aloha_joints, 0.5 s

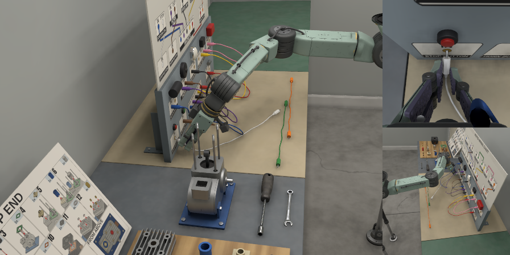R joints 1 96 -96 74 64 -77 78, 863 362 43, 56 0 -83, -1 -100 0, 12. Torso joints 610. Base. Camera 513 1501 812, 24 -82 -52, -97 -23 -8
[0.014, 1.682, -1.672, 1.292, 1.124, -1.352, 1.360, 0.10, 0.610, 0.000, 0.000, 0.000]

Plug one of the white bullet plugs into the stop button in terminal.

[0.048, 1.712, -1.706, 1.405, 1.030, -1.328, 1.454, 0.00, 0.611, 0.000, 0.000, 0.000]
